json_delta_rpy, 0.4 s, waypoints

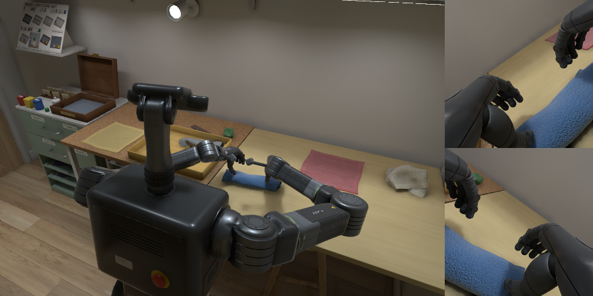R 641 -87 807, 27 20 -94, 94 16 30, 49, tips 15 15 124, 21 79 125, 4 79 126, -12 80 122, -27 82 109. L 634 50 808, 26 -20 -94, -94 15 -30, 49, tips 15 -16 124, 21 -79 126, 4 -79 125, -13 -80 122, -28 -82 109. Base. Camera -379 -359 1602, 76 36 -54, 43 -90 -1

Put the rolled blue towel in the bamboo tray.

{"right": {"position": {"x": -17.5, "y": -3.9, "z": 17.5}, "rotation": {"roll": -1.0, "pitch": 7.6, "yaw": -0.5}, "grip": 0.52, "thumb": {"thumb_x": 0.0, "thumb_y": -0.8, "thumb_z": 0.5}, "middle": {"middle_x": 0.0, "middle_y": -0.1, "middle_z": 0.2}, "little": {"little_x": 0.1, "little_y": 0.0, "little_z": 0.0}}, "left": {"position": {"x": -17.9, "y": 4.7, "z": 17.0}, "rotation": {"roll": 0.9, "pitch": 7.4, "yaw": 0.1}, "grip": 0.52, "thumb": {"thumb_x": 0.0, "thumb_y": 1.0, "thumb_z": 0.0}, "middle": {"middle_x": 0.0, "middle_y": -0.2, "middle_z": 0.0}, "ring": {"ring_x": 0.0, "ring_y": -0.2, "ring_z": 0.0}, "little": {"little_x": 0.1, "little_y": 0.0, "little_z": 0.0}}}
